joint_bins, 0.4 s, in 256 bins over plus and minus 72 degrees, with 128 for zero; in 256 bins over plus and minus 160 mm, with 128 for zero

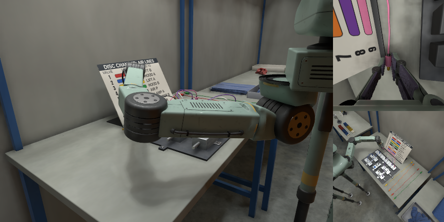R joints -41 95 81 101 95 84 50, 793 -110 23, 29 -11 -95, -89 33 -31, 15. Torso joints 605. Base. Camera 283 609 362, 39 -87 -31, -91 -41 -2

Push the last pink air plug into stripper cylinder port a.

131 132 126 119 115 140 137 0 128 128 128 128
